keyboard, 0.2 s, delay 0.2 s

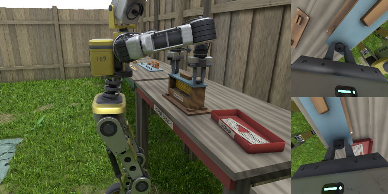R 266 248 1055, 0 100 0, 99 0 13, 28. L 186 248 1325, 0 100 0, -71 0 -71, 29. Base. Camera 404, 0 30 95, 100 0 0

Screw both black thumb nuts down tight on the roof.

R> q12 z12 L> q12 z11
